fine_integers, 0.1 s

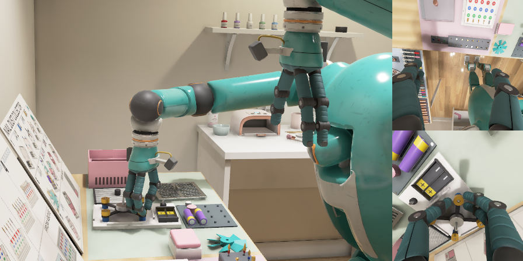R 553 -104 46, 0 -2 -100, 67 74 -1, 20, tips 0 -19 145, 12 18 146, -12 18 146. L 383 302 318, 0 0 -100, 0 -100 0, 126, tips 0 75 145, 12 -74 147, -12 -74 147. Base. Camera 746 1070 481, -25 -95 -21, -97 25 4
55264,-10368,4581,11214,29255,-208,2035,0,-1928,14528,1152,1832,14646,-1151,1801,14633,38335,30194,31810,31375,0,-5,12610,0,7514,14544,1152,-7405,14655,-1151,-7405,14655,0,0,0

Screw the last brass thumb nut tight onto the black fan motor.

55365,-10397,4581,3935,31053,-170,2078,0,-1897,14550,1151,1793,14639,-1151,1814,14628,38332,30197,31826,31375,1,-1,12610,0,7514,14544,1152,-7405,14655,-1151,-7405,14655,1,-14,0
